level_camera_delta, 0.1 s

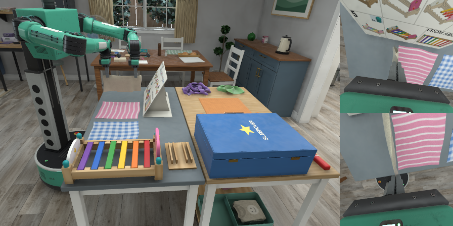R -415 488 1452, 0 100 -1, 10 -1 -99, 2. L -221 487 1464, 0 100 0, 10 0 -99, 2. Base. Camera 688, 2 47 88, 100 -4 0

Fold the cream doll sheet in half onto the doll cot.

R500500499500500500501 L500500499500500500502 B522449500
